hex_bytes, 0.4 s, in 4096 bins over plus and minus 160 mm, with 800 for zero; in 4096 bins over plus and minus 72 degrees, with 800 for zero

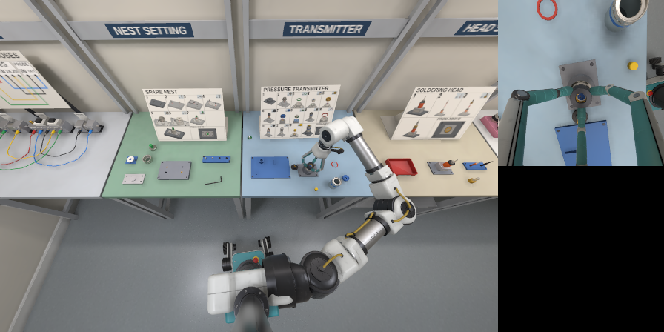R 325 853 427, 0 100 0, -64 0 -77, 31, tips 0 -22 199, 19 13 199, -18 12 199. Base. Camera 1774, -1 90 45, 100 1 0

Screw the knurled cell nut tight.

7FB8137FF7FB80797BE9C80080080084D78980E80386B824800800800
